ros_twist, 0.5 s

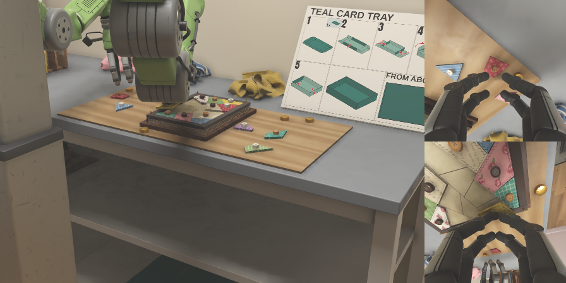R 468 77 73, 11 33 -94, -95 32 0, 11, tips 18 -13 146, 18 14 146, -18 7 146, -18 -7 146. L 562 304 63, 9 -12 -99, 79 61 -1, 21, tips 18 19 146, 18 -18 146, -18 -18 146, -18 18 146. Base. Camera -603 -762 476, 78 51 -37, 55 -84 0

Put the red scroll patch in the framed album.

right_twist: {linear: {x: -0.001, y: 0.001, z: -0.002}, angular: {x: 0.00, y: 0.00, z: -0.01}}
right_gripper: {position: 0.000}
right_thumb: {thumb_x: 0.000, thumb_y: 0.000, thumb_z: 0.000}
right_index: {index_x: 0.000, index_y: 0.000, index_z: 0.000}
right_middle: {middle_x: 0.000, middle_y: 0.000, middle_z: 0.000}
right_ring: {ring_x: 0.000, ring_y: 0.000, ring_z: 0.000}
left_twist: {linear: {x: 0.001, y: 0.001, z: -0.002}, angular: {x: 0.00, y: 0.00, z: 0.00}}
left_gripper: {position: 0.022}
left_thumb: {thumb_x: 0.000, thumb_y: 0.000, thumb_z: 0.000}
left_index: {index_x: 0.000, index_y: 0.000, index_z: 0.000}
left_middle: {middle_x: 0.000, middle_y: 0.000, middle_z: 0.000}
left_ring: {ring_x: 0.000, ring_y: 0.000, ring_z: 0.000}
cmd_vel: {linear: {x: 0.000, y: 0.000}, angular: {z: 0.000}}
